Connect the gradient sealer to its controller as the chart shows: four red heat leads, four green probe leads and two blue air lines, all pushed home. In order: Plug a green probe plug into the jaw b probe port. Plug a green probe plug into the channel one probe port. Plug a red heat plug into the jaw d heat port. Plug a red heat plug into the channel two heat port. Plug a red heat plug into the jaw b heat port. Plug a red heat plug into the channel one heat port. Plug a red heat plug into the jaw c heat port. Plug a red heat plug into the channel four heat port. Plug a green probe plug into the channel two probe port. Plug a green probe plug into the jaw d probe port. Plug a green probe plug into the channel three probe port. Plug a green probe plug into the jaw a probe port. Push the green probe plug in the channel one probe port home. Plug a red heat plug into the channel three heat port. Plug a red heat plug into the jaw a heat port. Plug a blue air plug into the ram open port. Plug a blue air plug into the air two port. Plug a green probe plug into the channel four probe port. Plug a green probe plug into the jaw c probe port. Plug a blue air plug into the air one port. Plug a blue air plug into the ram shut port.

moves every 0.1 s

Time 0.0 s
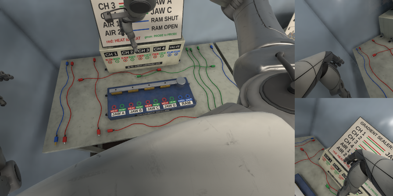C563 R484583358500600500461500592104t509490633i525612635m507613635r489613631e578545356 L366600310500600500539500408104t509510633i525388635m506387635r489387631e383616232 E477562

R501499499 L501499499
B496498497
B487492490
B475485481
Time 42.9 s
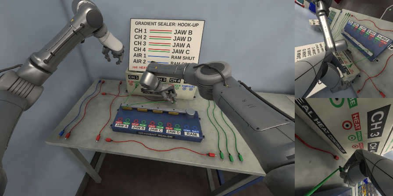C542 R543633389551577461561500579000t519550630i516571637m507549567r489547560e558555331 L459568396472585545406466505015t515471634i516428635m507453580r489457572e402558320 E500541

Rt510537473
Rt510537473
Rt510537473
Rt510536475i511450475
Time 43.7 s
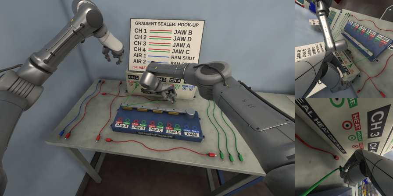C542 R543633389551577461561500579000t519550630i516571637m507549567r489547560e558555331 L459568396472585545406466505015t515471634i516428635m507453580r489457572e402558320 E500541

Rt510537473
Rt510536474
Rt510537473
Rt510536474
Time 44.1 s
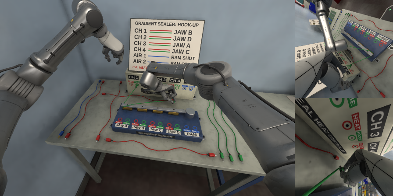C542 R543633389551577461561500579000t519550630i516571637m507549567r489547560e558555331 L459568396472585545406466505015t515471634i516428635m507453580r489457572e402558320 E500541

Rt510536474
Rt510536474
Rt510536474
Rt510536474
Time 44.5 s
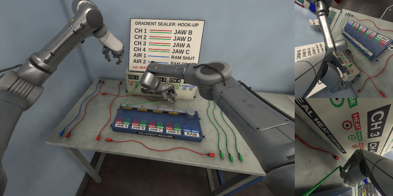C542 R543633389551577461561500579000t519550630i516571637m507549567r489547560e558555331 L459568396472585545406466505015t515471634i516428635m507453580r489457572e402558320 E500541

Rt510536474
Rt510536474
Rt510537473
Rt510537473
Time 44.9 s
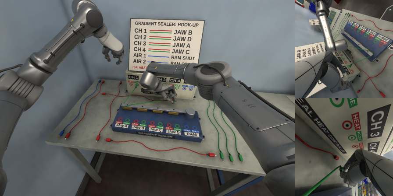C542 R543633389551577461561500579000t519551630i516571637m507549567r489547560e558555331 L459568396472585545406466505015t515471634i516428635m507453580r489457572e402558320 E500541

Rt510537473
Rt510536474
Rt510536475
Rt510537473
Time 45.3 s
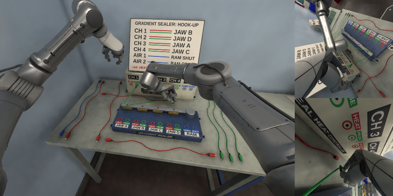C542 R543633389551577461561500579000t519550630i516571637m507549567r489547560e558555331 L459568396472585545406466505015t515471634i516428635m507453580r489457572e402558320 E500541

Rt510537473
Rt510536474
Rt510536474
Rt510537473
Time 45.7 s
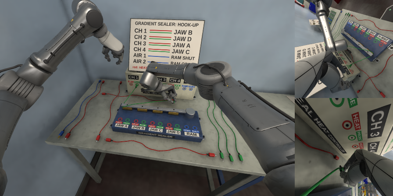C542 R543633389551577461561500579000t519551630i516571637m507549567r489547560e558555331 L459568396472585545406466505015t515471634i516428635m507453580r489457572e402558320 E500541

Rt510536474
Rt510536473
Rt510536474
Rt510536474
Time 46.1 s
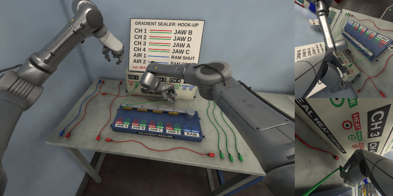C542 R543633389551577461561500579000t519551630i516571637m507549567r489547560e558555331 L459568396472585545406466505015t515471634i516428635m507453580r489457572e402558320 E500541

R503500499t510536474
R496500500500501499500t510537473
R489501501500502499500t510536474
R484503501t510535474i512449474
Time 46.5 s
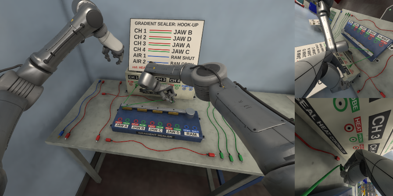C542 R540633389551576460562500579000t520554628i516573637m507549567r489547560e553557331 L459568396472585545406466505015t515471634i516428635m507453580r489457572e401558320 E500541

R484505501t510533476i512448473
R484507500t509532477i512447473
R486508499501500500500t509530478i513446472
R490509499t508523485i510450478
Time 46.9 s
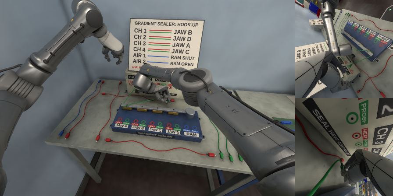C542 R533636390551576460562500578000t520557627i515575638m507549567r489547560e543561329 L459568396472585545406466505015t515471634i516428635m507453580r489457572e401558320 E500541

R494510499t507516491i508457484m500500499r500501498
R497509499t505507497i506464489 L501499499
R500506498t505508496i506465489r500501500
R501504498t506511494i505468489m500500501r500500501
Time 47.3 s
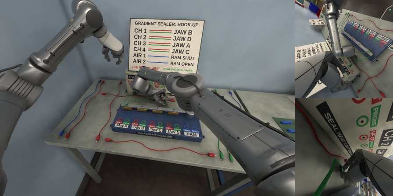C542 R531641390551576460562499578000t519550630i519571638m507549566r489547559e539565327 L459568396472585545406466505015t515471634i516428635m507453580r489457572e401558320 E500541

Rt507516492i502471490
R501500498t507517492i502472490
Rt507517492i504473491
Rt507517492i505473491
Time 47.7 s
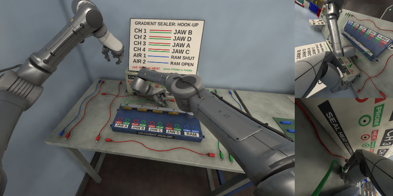C542 R531641390551576460562499578000t519549630i516570638m507549567r489547559e538565327 L459568396472585545406466505015t515471634i516428635m507453580r489457572e401558320 E500541

Rt507517492
Rt507519490i503470489
Rt504510496i501484496
Rt500499500i502500500
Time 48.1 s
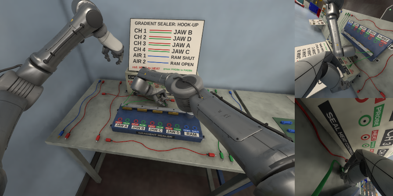C542 R531641390551576460562499578000t519549630i516570638m507549567r489547559e538565327 L459568396472585545406466505015t515471634i516428635m507453580r489457572e401558320 E500541

Ri502501500
Rt500499500
Ri501500500
Rt500499500
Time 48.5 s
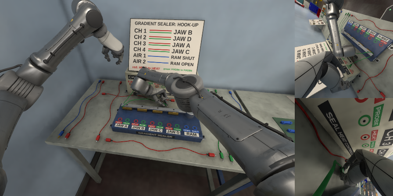C542 R531641390551576460562499578000t518547631i517573638m507549567r489547559e538565327 L459568396472585545406466505015t515471634i516428635m507453580r489457572e401558320 E500541

Rt499495500i500504499
Rt497485502i499504498m500499505r500498505
Rt497483503i499503497m500497508r500497507
Ri499499498m500500507r500499507
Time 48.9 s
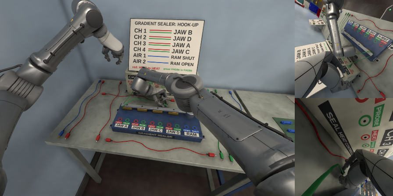C542 R531641390551576460562499578011t516535633i517576636m507548572r489545564e538565327 L459568396472585545406466505015t515471634i516428635m507453580r489457572e401558320 E500541

Ri500497499m500500507r500499506
Rt500499501m500500505r500499505
hold
Ri500498500m499500502
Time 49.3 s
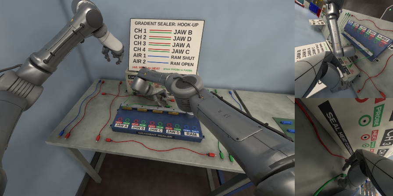C542 R531641390551576460562499578015t515529634i517574635m507547579r489544571e538565327 L459568396472585545406466505015t515471634i516428635m507453580r489457572e401558320 E500541

hold
hold
Rm500500501
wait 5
R502495498
R502487497
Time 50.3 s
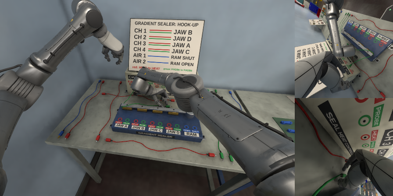C542 R531641390551576460562499578014t515529634i517572635m507547580r489544571e539565327 L459568396472585545406466505015t515471634i516428635m507453580r489457572e401558320 E500541

R502480498
R501477498
R501482498
R501490498
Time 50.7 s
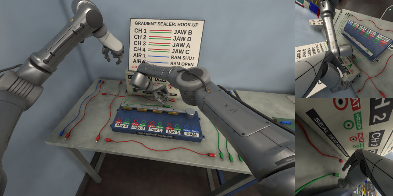C542 R531633390551576461562499578014t515529634i517572635m507547580r489544571e542559329 L459568396472585545406466505015t515471634i516428635m507453580r489457572e401558320 E500541

hold
hold
R505500497499496499500
R509501495498492498500
